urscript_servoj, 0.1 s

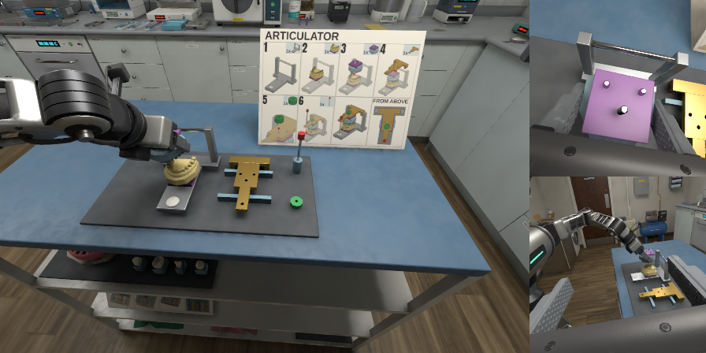R joints 10 64 22 118 -31 74 -53, 319 -223 341, 6 100 -7, 99 -6 12, 110. L joints 96 67 -99 127 -127 68 69, 478 249 125, 64 0 -77, 0 -100 0, 72. Torso joints 420. Base. Camera 121 8 415, 70 7 -71, 10 -100 0
servoj([0.1711, 1.1182, 0.3900, 2.0669, -0.5349, 1.2847, -0.9323]) # right
rq_move(0) # right
servoj([1.6840, 1.1672, -1.7294, 2.2220, -2.2114, 1.1901, 1.1996]) # left
rq_move(89) # left
set_torso([0.420])
set_base([0.000, 0.000, 0.0000])

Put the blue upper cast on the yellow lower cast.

servoj([0.1699, 1.1174, 0.3915, 2.0673, -0.5348, 1.2854, -0.9324]) # right
servoj([1.6460, 1.1049, -1.7379, 2.2020, -2.2738, 1.2120, 1.2896]) # left
rq_move(112) # left
set_base([0.000, 0.000, 0.0002])
